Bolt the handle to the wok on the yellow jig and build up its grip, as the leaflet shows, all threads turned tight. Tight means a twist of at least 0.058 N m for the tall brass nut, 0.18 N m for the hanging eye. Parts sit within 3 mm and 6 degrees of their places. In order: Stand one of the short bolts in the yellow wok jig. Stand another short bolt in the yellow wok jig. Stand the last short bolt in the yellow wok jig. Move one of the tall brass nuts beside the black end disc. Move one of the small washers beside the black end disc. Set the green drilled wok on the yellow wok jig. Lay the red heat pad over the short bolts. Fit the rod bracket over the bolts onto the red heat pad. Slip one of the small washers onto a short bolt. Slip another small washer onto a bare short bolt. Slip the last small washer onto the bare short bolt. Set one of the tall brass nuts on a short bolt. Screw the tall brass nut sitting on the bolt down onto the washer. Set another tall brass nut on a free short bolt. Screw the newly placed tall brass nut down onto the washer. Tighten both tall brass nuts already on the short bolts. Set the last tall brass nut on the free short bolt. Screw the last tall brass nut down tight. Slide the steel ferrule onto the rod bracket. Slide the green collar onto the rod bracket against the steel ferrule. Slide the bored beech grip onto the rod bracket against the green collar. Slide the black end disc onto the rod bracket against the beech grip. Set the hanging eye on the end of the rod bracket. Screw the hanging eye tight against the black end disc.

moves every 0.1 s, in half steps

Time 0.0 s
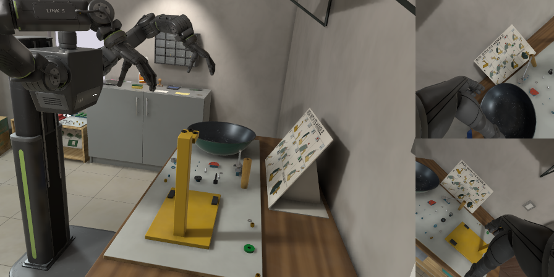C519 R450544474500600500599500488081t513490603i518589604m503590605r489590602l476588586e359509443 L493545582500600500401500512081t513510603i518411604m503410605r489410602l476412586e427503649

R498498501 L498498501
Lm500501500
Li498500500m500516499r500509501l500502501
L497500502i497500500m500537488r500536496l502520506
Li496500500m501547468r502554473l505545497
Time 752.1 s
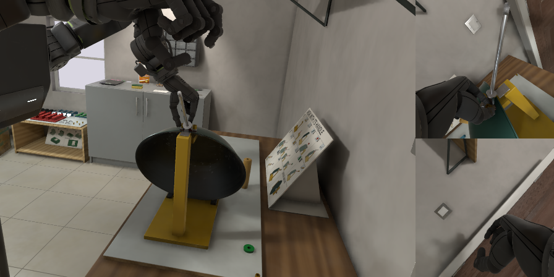C519 R497510343563577490576436489011t514523591i514556592m505536562r492534555l483533550e398526309 L487559440500600500401500516002t515471604i513450606m505462553r492466548l482466544e444488512

L497498502500448500500
L497498502500454500500
L498498501499472498500m500500501r500500501l500500501
Lt499501500m500499503r499500503l501501503
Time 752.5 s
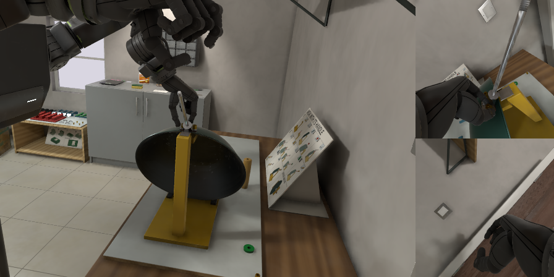C519 R497510343563577490576436489011t514523591i514556592m505536562r492534555l483533550e398526309 L487559440500600500400500491005t515473604i513448606m505462553r492466549l482466544e445486507

Lt498501500m500500504r499501503l500501503
Lm500501507r500502503l500500503
Lr500501503l500500502
Lm500500502r500500502
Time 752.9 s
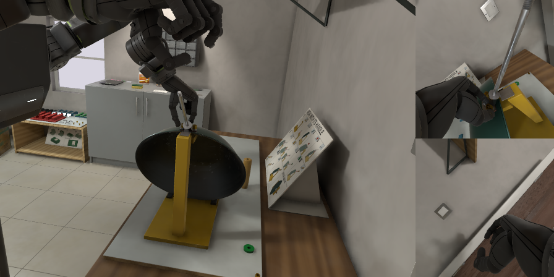C519 R497510343563577490576436489011t514523591i514556592m505536562r492534555l483533550e398526309 L487559440500600500400500490005t513474604i513448606m505463560r492467552l482467548e445486507

Lm500500502l500500501
L498500501500498500500t499496500i500506500m500501502r500499502l500501502
L497502502500492500500
L497502502500490500500t500496500i501507499
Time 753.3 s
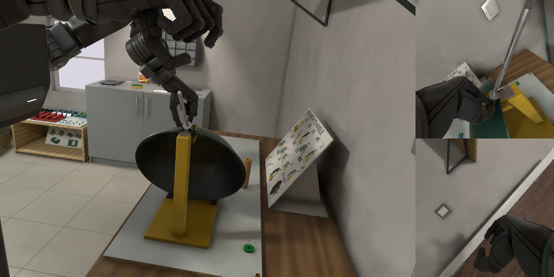C519 R497510343563577490576436489011t514523591i514556592m505536562r492534555l483533550e398526309 L487559440500600500401500488001t513471604i513451606m505464562r492466555l482468550e445486506

L497502502500492500500t500499500i501504499
Lt501489496i503515494m500500499r500500499l501499499
Lt503478491i505525488m500500497r500500498l501500498
Lt504471485i506532481
Li506531482m500500497r500500498l501500498
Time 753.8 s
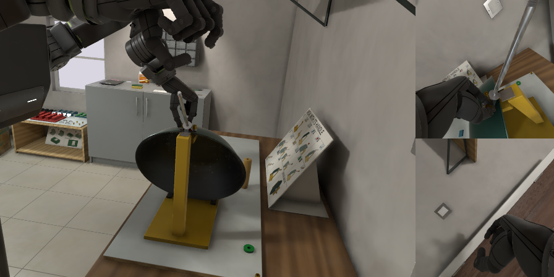C519 R497510343563577490576436489011t514523591i514556592m505536562r492534555l483533550e398526309 L487559440500600500401500485000t513469604i514453606m505464560r492466553l483468548e446486506

L497500502500506500500m500500497r500500498l501500498
L497500502500518500500r500500498
L497500502500528500500m500500497r500500498l500500498e494504521
L497500502500534500500
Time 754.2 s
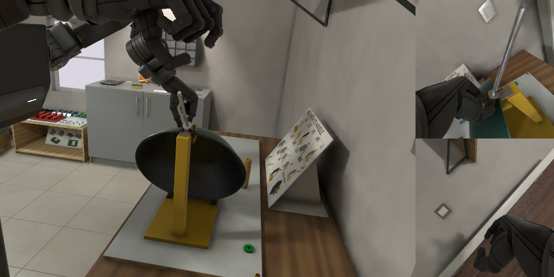C519 R497510343563577490576436489011t514523591i514556592m505536562r492534555l483533550e398526309 L487559440501600500400501493000t513469604i513453606m505464557r492466551l483467546e445487508

L498500501500538500500m500500497r500500498l500500498
L498500501500538500500
L497500499500538500500r500500498l500499498
L497500499500538500500t501473486m500499498
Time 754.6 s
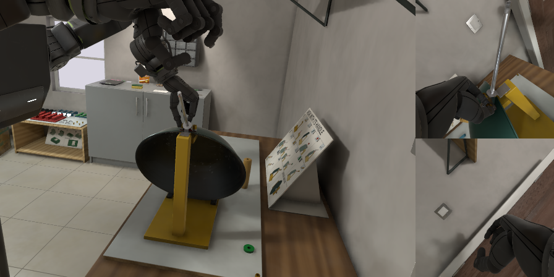C519 R497510343563577490576436489011t514523591i514556592m505536562r492534555l483533550e398526309 L487559440501600500402501517000t516469604i513453606m505463554r492467549l482467544e444488513

L497498499500530500500
Lt499473486r499499499l500499499
L497498499498508501500
hold
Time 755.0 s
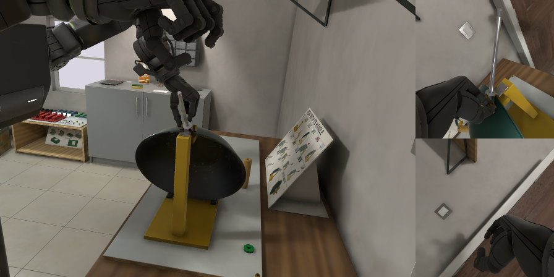C519 R497510343563577490576436489011t514523591i514556592m505536562r492534555l483533550e398526309 L487559441500600500404500528000t517469604i513453606m505462553r492466548l482466543e443490516

hold
Lt498473486r500499499l500499500
Lt498479491i505525488
Lt499493498i502509497r500499500l500500499
L496498498500498500500t500501500i500499500r500501501l500501500
L497498499500494500500t500501500i500499500
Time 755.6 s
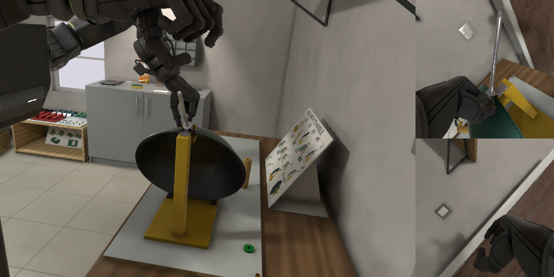C519 R497510343563577490576436489011t514523591i514556592m505536562r492534555l483533550e398526309 L487559440500600500404500528000t517470604i513452606m505462553r492465547l482465543e443490516

L497498499500488500500t500502500i500499500
L497498499500466500500t500502500i500499500e507482467
L497498499500446500500t500503499i500497499
L497498499500450500500t500502500
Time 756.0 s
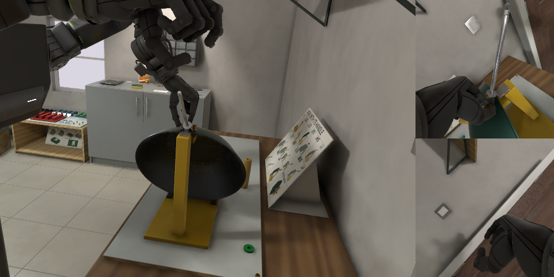C519 R497510343563577490576436489011t514523591i514556592m505536562r492534555l483533550e398526309 L487559440500600500401500512004t517472604i513449606m505462553r492466548l482466543e444487512

Lt500501500
L497498502502488499500t498500500m500500502r500500503l500500501
Lt497500500m500501506l501501504
Lm500501505r500501503
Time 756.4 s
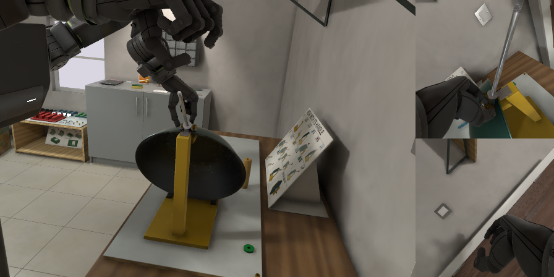C519 R497510343563577490576436489011t514523591i514556592m505536562r492534555l483533550e398526309 L487559440500600500400500499006t516473604i513447605m505463554r492466549l481466543e445486509

Lt498500501m500502505r500500504
Li500501500m500501503
Lt499500500m500501503r500499503l500500501
L499500503500492500500t499496500i500505500m500499503r500500502l500500503
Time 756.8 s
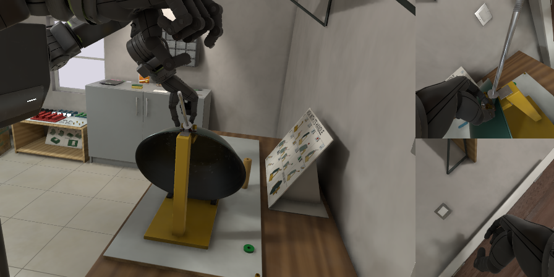C519 R497510343563577490576436489011t514523591i514556592m505536562r492534555l483533550e398526309 L487559440500600500400500499005t513473605i513447605m506465560r492466554l482467547e445486508

L499500503498480501500t499494500
L499502503498476501500t500495500i501505500r500500501
L498502501500482500500t500499500i500503500
Lt502486494i503515494m500500499r500500499l500500499
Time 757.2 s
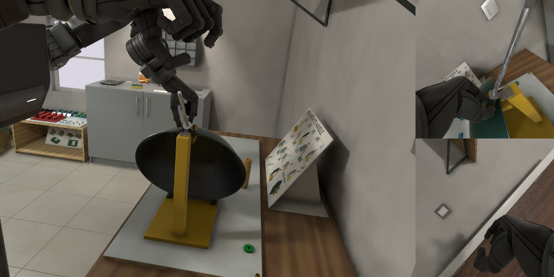C519 R497510343563577490576436489011t514523591i514556592m505536562r492534555l483533550e398526309 L487559440500600500401500488001t512471605i513451606m506464562r492466555l482467550e445486506

Lt504473486i505527485m500500497r500500497l500500498
Lt506465479i508534477
Li506532478m500500497l501500498
L497498502500506500500t505465480i507532479m500500497r500500498l501499498
